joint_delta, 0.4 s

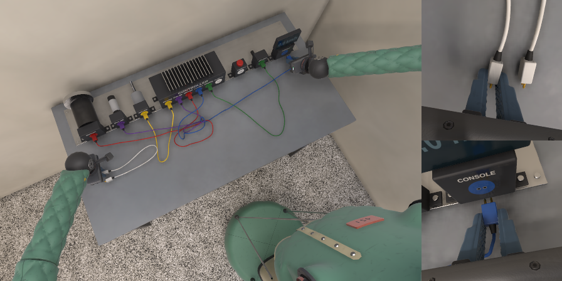R joints 66 61 -105 103 13 -42 -92, 775 -405 41, 69 -2 -72, -2 -100 0, 17. L joints 57 69 -88 91 -104 62 -74, 678 582 13, 0 0 -100, -99 16 0, 12. Torso joints 862. Base. Camera 320 257 1141, 24 -13 -96, -45 -89 1

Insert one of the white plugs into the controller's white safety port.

R504494501498508496496483 L500500500500500500500488 B500500500
